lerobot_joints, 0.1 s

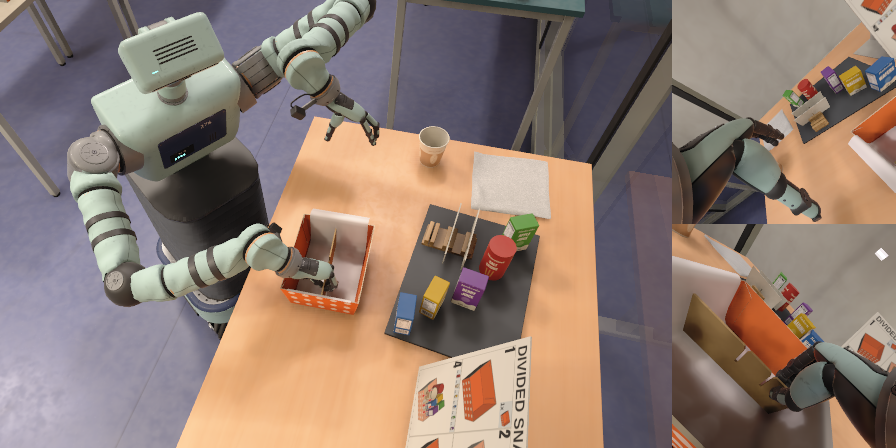R joints 88 38 -49 89 80 -75 46, 646 18 57, 8 13 -99, 74 65 15, 0, tips 13 32 104, 18 43 106, 3 43 105. L joints 151 76 -95 115 144 -134 155, 498 221 263, 0 0 -100, -72 -70 0, 81, tips 13 11 103, 18 -89 104, 3 -89 105. Torso joints 103. Base. Camera 1065 -278 1023, -45 36 -82, 64 77 -2
{"right_j1.pos": 88.2, "right_j2.pos": 37.9, "right_j3.pos": -49.3, "right_j4.pos": 89.1, "right_j5.pos": 80.4, "right_j6.pos": -74.8, "right_j7.pos": 46.0, "right_grip.pos": 0, "right_thumb_x.pos": 12.6, "right_thumb_y.pos": 31.9, "right_thumb_z.pos": 103.7, "right_index_x.pos": 18.3, "right_index_y.pos": 42.7, "right_index_z.pos": 105.5, "right_middle_x.pos": 3.4, "right_middle_y.pos": 42.7, "right_middle_z.pos": 105.1, "left_j1.pos": 150.9, "left_j2.pos": 76.3, "left_j3.pos": -95.2, "left_j4.pos": 115.0, "left_j5.pos": 144.4, "left_j6.pos": -133.8, "left_j7.pos": 155.0, "left_grip.pos": 100, "left_thumb_x.pos": 13.1, "left_thumb_y.pos": 10.5, "left_thumb_z.pos": 103.2, "left_index_x.pos": 18.0, "left_index_y.pos": -88.9, "left_index_z.pos": 104.3, "left_middle_x.pos": 3.2, "left_middle_y.pos": -89.2, "left_middle_z.pos": 105.3, "t1.pos": 103.2, "forward.pos": 0.0, "left.pos": 0.0, "turn_left.pos": 0.0}

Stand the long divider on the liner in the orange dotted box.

{"right_j1.pos": 88.3, "right_j2.pos": 37.8, "right_j3.pos": -49.7, "right_j4.pos": 89.7, "right_j5.pos": 79.3, "right_j6.pos": -75.2, "right_j7.pos": 47.1, "right_grip.pos": 0, "right_thumb_x.pos": 14.6, "right_thumb_y.pos": 43.9, "right_thumb_z.pos": 99.7, "right_index_x.pos": 16.6, "right_index_y.pos": 34.1, "right_index_z.pos": 101.7, "right_middle_x.pos": 3.9, "right_middle_y.pos": 37.9, "right_middle_z.pos": 102.9, "left_j1.pos": 150.9, "left_j2.pos": 76.3, "left_j3.pos": -95.2, "left_j4.pos": 115.0, "left_j5.pos": 144.4, "left_j6.pos": -133.8, "left_j7.pos": 155.0, "left_grip.pos": 100, "left_thumb_x.pos": 13.1, "left_thumb_y.pos": 10.8, "left_thumb_z.pos": 103.8, "left_index_x.pos": 17.1, "left_index_y.pos": -88.4, "left_index_z.pos": 104.4, "left_middle_x.pos": 3.3, "left_middle_y.pos": -88.9, "left_middle_z.pos": 105.3, "t1.pos": 103.2, "forward.pos": 0.0, "left.pos": 0.0, "turn_left.pos": 0.0}
